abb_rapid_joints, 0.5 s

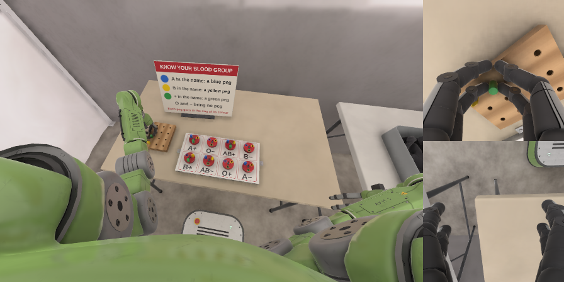R joints 60 -26 78 58 126 141 -24, 270 -527 110, 0 0 -100, 1 100 0, 126, tips 18 -74 147, 18 74 147, -18 74 147, -18 -74 147. L joints 28 5 49 43 139 121 -112, 505 424 40, 0 0 -100, 74 -68 0, 2, tips 18 8 147, 18 -10 147, -18 -13 147, -18 13 147. Torso joints 735. Base. Camera 97 10 766, 49 8 -87, 16 -99 0
T_ROB_R: MoveAbsJ [60.1,-26.0,77.7,57.6,125.5,140.8,-24.4], vmax, fine, tool0;
T_ROB_R: g_MoveTo 126.1;
T_ROB_R: Set_thumb [18.4,-73.8,146.7];
T_ROB_R: Set_index [18.4,73.7,146.7];
T_ROB_R: Set_middle [-18.4,73.7,146.7];
T_ROB_R: Set_ring [-18.4,-73.7,146.7];
T_ROB_L: MoveAbsJ [28.1,5.3,49.2,43.2,138.7,120.7,-112.0], vmax, fine, tool0;
T_ROB_L: g_MoveTo 2.1;
T_ROB_L: Set_thumb [18.5,8.3,146.5];
T_ROB_L: Set_index [18.4,-9.7,146.6];
T_ROB_L: Set_middle [-18.4,-13.4,147.3];
T_ROB_L: Set_ring [-18.4,13.5,147.3];
Set_torso [735.2];
Set_base [0.0,0.0,0.0];

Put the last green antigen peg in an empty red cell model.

T_ROB_L: MoveAbsJ [28.1,4.8,50.8,43.3,137.7,122.5,-113.0], vmax, fine, tool0;
T_ROB_L: g_MoveTo 0.0;
T_ROB_L: Set_thumb [18.5,4.1,144.9];
T_ROB_L: Set_index [18.4,-3.7,144.1];
T_ROB_L: Set_middle [-18.4,-7.8,144.5];
T_ROB_L: Set_ring [-18.4,7.9,144.5];
